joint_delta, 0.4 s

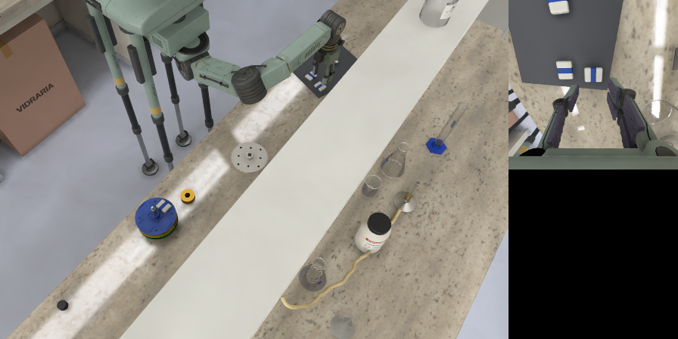R joints 15 114 -79 97 -64 97 4, 607 302 983, 0 0 -100, 99 -15 0, 48. Torso joints 599. Base. Camera 1168 -765 2219, -33 40 -86, 75 66 2

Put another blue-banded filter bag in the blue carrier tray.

R487487480505482478508500 B500500500
